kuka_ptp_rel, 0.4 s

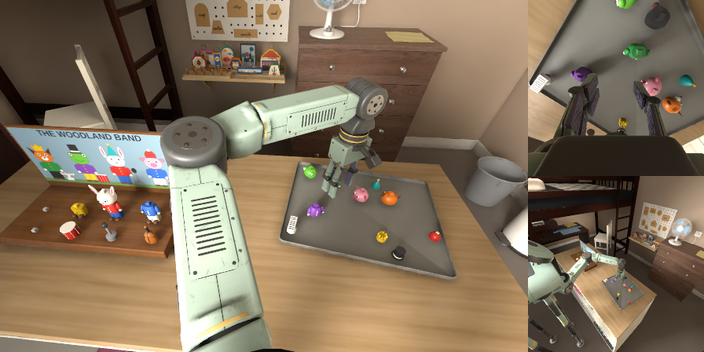R joints -29 102 89 90 78 91 84, 754 -154 873, -1 1 -100, 58 -81 -1, 58. Torso joints 615. Base. Head 5 42. Camera 239 7 1352, 74 6 -67, 9 -100 0

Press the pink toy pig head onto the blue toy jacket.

PTP_REL {A1 10.54, A2 -1.80, A3 1.35, A4 -10.28, A5 1.84, A6 -0.08, A7 12.19}
